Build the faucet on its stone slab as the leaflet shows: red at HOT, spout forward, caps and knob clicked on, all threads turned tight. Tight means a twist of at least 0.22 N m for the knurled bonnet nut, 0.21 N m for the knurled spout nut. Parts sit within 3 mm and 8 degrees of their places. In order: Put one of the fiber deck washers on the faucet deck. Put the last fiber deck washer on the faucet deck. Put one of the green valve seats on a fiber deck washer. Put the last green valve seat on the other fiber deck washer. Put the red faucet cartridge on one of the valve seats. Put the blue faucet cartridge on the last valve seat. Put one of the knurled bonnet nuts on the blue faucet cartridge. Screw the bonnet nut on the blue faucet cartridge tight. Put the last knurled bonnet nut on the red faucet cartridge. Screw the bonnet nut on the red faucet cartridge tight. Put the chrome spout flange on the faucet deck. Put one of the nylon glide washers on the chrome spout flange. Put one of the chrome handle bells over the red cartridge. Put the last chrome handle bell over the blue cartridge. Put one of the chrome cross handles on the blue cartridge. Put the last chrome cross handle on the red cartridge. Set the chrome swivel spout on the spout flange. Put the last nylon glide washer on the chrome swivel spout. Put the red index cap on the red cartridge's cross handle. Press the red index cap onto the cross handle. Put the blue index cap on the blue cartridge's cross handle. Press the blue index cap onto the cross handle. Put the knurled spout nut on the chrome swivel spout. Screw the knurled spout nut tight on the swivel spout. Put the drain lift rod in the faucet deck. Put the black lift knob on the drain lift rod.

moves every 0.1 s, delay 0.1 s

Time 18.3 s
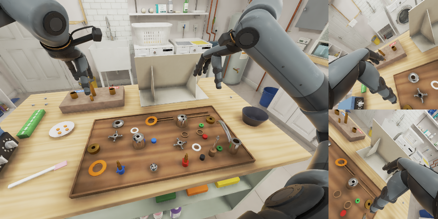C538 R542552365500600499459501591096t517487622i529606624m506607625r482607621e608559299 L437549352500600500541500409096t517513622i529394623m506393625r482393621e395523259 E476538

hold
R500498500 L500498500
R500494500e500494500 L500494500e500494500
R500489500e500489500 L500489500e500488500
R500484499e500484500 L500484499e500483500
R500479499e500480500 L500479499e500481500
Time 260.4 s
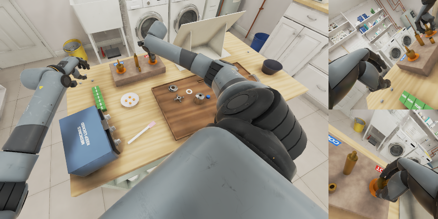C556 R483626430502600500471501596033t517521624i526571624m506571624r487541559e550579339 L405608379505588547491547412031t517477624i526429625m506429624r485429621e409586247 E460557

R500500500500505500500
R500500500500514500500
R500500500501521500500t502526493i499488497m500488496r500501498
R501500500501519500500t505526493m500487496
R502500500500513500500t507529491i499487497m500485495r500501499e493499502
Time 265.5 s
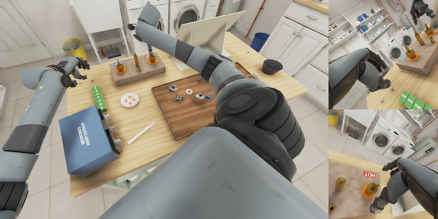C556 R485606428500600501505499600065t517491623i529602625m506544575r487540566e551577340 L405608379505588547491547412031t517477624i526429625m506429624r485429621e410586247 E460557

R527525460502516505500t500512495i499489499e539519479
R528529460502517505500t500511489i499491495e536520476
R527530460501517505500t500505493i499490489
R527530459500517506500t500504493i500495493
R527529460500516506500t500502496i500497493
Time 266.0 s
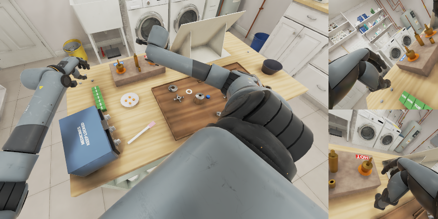C556 R497618409493600506532497595038t517510615i527585621m506544575r487540566e567585330 L405608379505588547491547412031t517477624i526429625m506429624r485429621e409586247 E460557

R527530460500516506500t500502499i500499500
R527530459500517506500t500508499i499491499m500500498r500501498e524515467
R526529461500516506500t500501500i500498500m500501500r500500501e522512467
R521525467499513505500t500506499i499494498m500500498r500500499e517510471
R516519475499510504500t501509498i500492497m500500497r500500497
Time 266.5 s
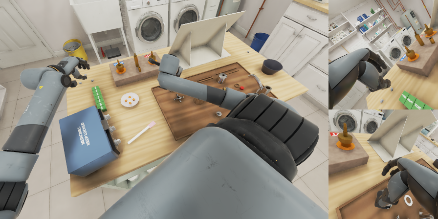C556 R513635385482598511560502580029t517516612i527578615m506544574r487540566e583595309 L405608379505588547491547412031t517477624i526429625m506429624r485429621e409586247 E460557

R509510487499506502500t501510498i499490497r500500497
R503504495t500493500i501506499m500500502r500500502
hold
Ri501510500
hold
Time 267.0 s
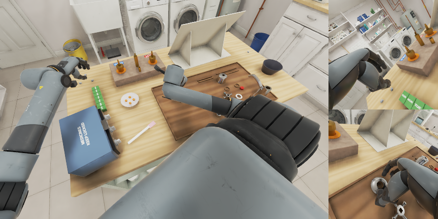C556 R516639380480597512566504575028t518516611i527577613m506544574r487540566e584596306 L405608379505588547491547412031t517477624i526429625m506429624r485429621e409586247 E460557

Rt500499500
R500505500
R499514500
R498516499
hold
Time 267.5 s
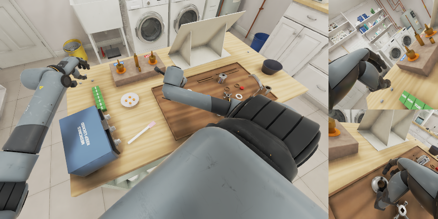C556 R516641380481597512566504575034t517512611i527581613m506544575r487540567e584597305 L405608379505588547491547412031t517477624i526429625m506429624r485429621e409586247 E460557

R499503500t500503498i500497498
R500505500t500508499i499491499m500500499r500500499
R500506500500500500500t501516497i499484496m500500497r500500497 L500500500
Rt501522496i498479494
Rm500500497r500500497
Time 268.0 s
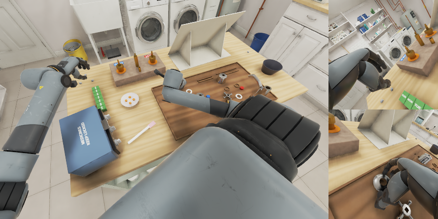C556 R515644381481597513566503575030t517515610i527578611m506544574r487540566e583597305 L405608379505588547491547412031t517477624i526429625m506429624r485429621e409586247 E460557

Rt502520495i499481493m500500497r500500497
Rm500500497r500500497
Rm500500497r500500497
hold
Rm500500497r500500497
hold
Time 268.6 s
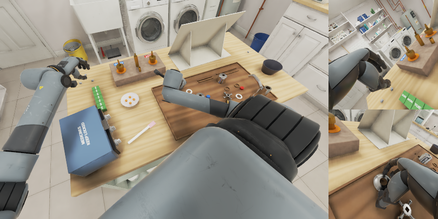C556 R515644381481597513566503575028t516516609i527577610m506544568r487540560e583597305 L405608379505588547491547412031t517477624i526429625m506429624r485429621e409586247 E460557

R501503499
R501495499t504519496m500500497r500501499
R500485500
R498470501500498499500t505520493i499482491m500501498r500501499e502492509
R495458503500496499500e502488514
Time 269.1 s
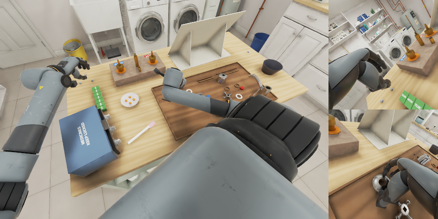C556 R515640380481597512566504575026t516517610i527575610m506544564r487541558e584596306 L405608379505588547491547412031t517477624i526429625m506429624r485429621e409586247 E460557

R488461508500490499500
R482471514500485498500r500501499
R479481516500483497500
R478487517500483498500
R478490517500483499500
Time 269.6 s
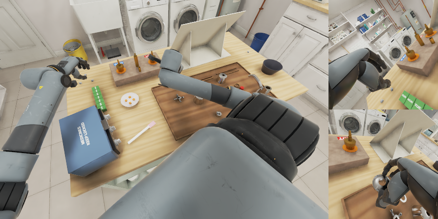C556 R508624386482598508550502587026t516518609i527576610m506545563r487542556e582591314 L405608379505588547491547412031t517477624i526429625m506429624r485429621e409586247 E460557

R478490516499482499500
R478490515500482499500
R478490516500482499500e492489515
R478490516500482500500e491489515
R479490516500482500500e490490514
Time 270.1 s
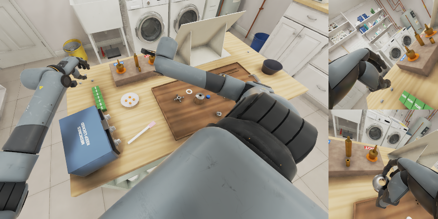C556 R495619395483599500515502599026t516518609i527576610m506545563r486542556e576585324 L405608379505588547491547412031t517477624i526429625m506429624r485429621e409586247 E460557

R479491516499483500500
R478490516499483500500
R478490516500482501500
R478490516500482501500
R478490516499482501500
